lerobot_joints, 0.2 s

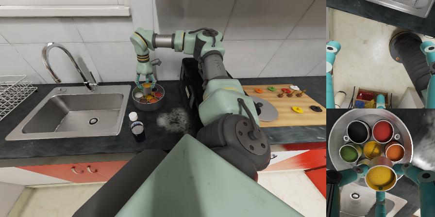R joints 108 57 -108 88 -114 106 43, 513 -397 149, -1 0 -100, -68 73 1, 48, tips 0 -31 146, 28 16 146, -29 16 146. L joints 136 22 -113 62 -102 136 -104, 522 191 435, 0 0 -100, 0 -100 0, 142, tips 0 82 147, 71 -41 147, -71 -41 147. Torso joints 350. Base. Head -48 48. Camera 79 -60 543, 45 -50 -75, -74 -67 0
{"right_j1.pos": 108.1, "right_j2.pos": 57.2, "right_j3.pos": -108.0, "right_j4.pos": 88.5, "right_j5.pos": -113.7, "right_j6.pos": 106.4, "right_j7.pos": 42.7, "right_grip.pos": 34, "right_thumb_x.pos": 0.0, "right_thumb_y.pos": -31.4, "right_thumb_z.pos": 146.1, "right_index_x.pos": 28.0, "right_index_y.pos": 15.8, "right_index_z.pos": 146.4, "right_middle_x.pos": -28.5, "right_middle_y.pos": 16.3, "right_middle_z.pos": 146.3, "left_j1.pos": 135.7, "left_j2.pos": 22.1, "left_j3.pos": -113.5, "left_j4.pos": 61.7, "left_j5.pos": -102.2, "left_j6.pos": 135.6, "left_j7.pos": -104.3, "left_grip.pos": 100, "left_thumb_x.pos": 0.0, "left_thumb_y.pos": 82.0, "left_thumb_z.pos": 146.6, "left_index_x.pos": 71.1, "left_index_y.pos": -41.0, "left_index_z.pos": 146.5, "left_middle_x.pos": -71.1, "left_middle_y.pos": -41.0, "left_middle_z.pos": 146.5, "t1.pos": 350.4, "forward.pos": 0.0, "left.pos": 0.0, "turn_left.pos": 0.0, "pan.pos": -47.9, "tilt.pos": 48.0}

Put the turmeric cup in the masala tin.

{"right_j1.pos": 104.6, "right_j2.pos": 56.1, "right_j3.pos": -108.2, "right_j4.pos": 82.4, "right_j5.pos": -113.3, "right_j6.pos": 102.7, "right_j7.pos": 38.0, "right_grip.pos": 24, "right_thumb_x.pos": 0.0, "right_thumb_y.pos": -15.3, "right_thumb_z.pos": 140.6, "right_index_x.pos": 7.8, "right_index_y.pos": 3.2, "right_index_z.pos": 137.4, "right_middle_x.pos": -8.4, "right_middle_y.pos": 4.7, "right_middle_z.pos": 137.9, "left_j1.pos": 135.8, "left_j2.pos": 22.3, "left_j3.pos": -113.5, "left_j4.pos": 61.9, "left_j5.pos": -102.2, "left_j6.pos": 135.6, "left_j7.pos": -104.2, "left_grip.pos": 100, "left_thumb_x.pos": 0.0, "left_thumb_y.pos": 82.0, "left_thumb_z.pos": 146.6, "left_index_x.pos": 71.1, "left_index_y.pos": -41.0, "left_index_z.pos": 146.5, "left_middle_x.pos": -71.1, "left_middle_y.pos": -41.0, "left_middle_z.pos": 146.5, "t1.pos": 350.4, "forward.pos": 0.2, "left.pos": 0.1, "turn_left.pos": 0.0, "pan.pos": -47.9, "tilt.pos": 48.0}
